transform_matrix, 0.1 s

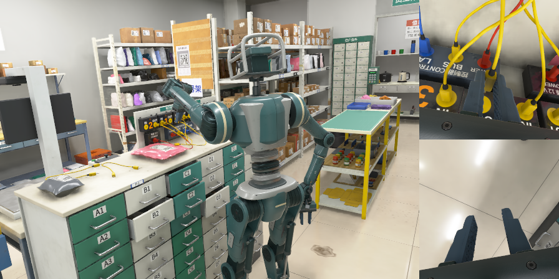R 92 -379 584, -1 -1 -100, 44 90 -1, 34. L 636 135 1187, 36 17 -92, -40 92 1, 13. Base. Camera -1089 857 1515, 85 -46 -24, -49 -87 -6
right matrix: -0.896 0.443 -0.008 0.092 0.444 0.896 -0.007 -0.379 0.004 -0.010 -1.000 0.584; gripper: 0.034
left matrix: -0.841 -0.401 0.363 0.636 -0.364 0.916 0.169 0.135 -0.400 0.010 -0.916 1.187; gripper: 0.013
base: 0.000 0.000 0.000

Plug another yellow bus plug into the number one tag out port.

right matrix: -0.896 0.444 -0.009 0.093 0.444 0.896 -0.007 -0.379 0.005 -0.010 -1.000 0.584
left matrix: -0.841 -0.401 0.363 0.636 -0.364 0.916 0.168 0.135 -0.400 0.010 -0.916 1.187; gripper: 0.000
